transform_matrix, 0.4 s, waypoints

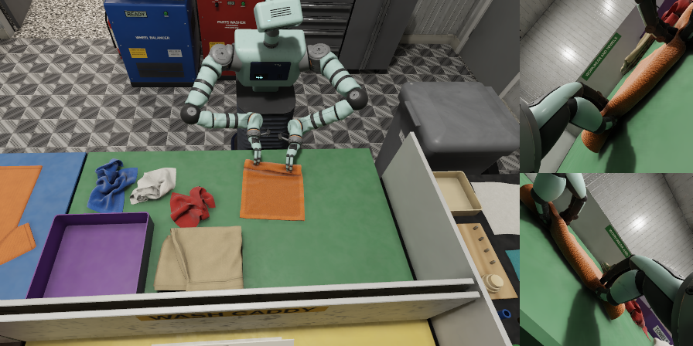R 522 -78 820, 63 -7 -78, 78 7 62, 5, tips 14 33 103, 18 49 104, 3 51 105. L 562 68 822, 61 -7 -79, -75 25 -61, 8, tips 14 -31 103, 18 -51 105, 3 -53 104. Base. Camera 1381 -171 1953, -58 8 -81, 6 100 5
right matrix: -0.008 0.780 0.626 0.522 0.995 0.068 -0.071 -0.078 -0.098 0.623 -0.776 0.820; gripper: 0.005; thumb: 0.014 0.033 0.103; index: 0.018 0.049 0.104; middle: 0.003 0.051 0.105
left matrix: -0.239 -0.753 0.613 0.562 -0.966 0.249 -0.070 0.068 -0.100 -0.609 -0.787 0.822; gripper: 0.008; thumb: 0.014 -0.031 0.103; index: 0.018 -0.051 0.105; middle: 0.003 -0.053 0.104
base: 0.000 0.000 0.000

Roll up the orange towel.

right matrix: -0.021 0.865 0.501 0.527 0.997 0.057 -0.056 -0.079 -0.077 0.498 -0.864 0.828; gripper: 0.000; thumb: 0.014 0.039 0.101; index: 0.018 0.044 0.103; middle: 0.004 0.049 0.104
left matrix: -0.252 -0.831 0.496 0.566 -0.965 0.257 -0.059 0.068 -0.078 -0.493 -0.866 0.827; gripper: 0.000; thumb: 0.014 -0.036 0.101; index: 0.017 -0.046 0.103; middle: 0.003 -0.051 0.104
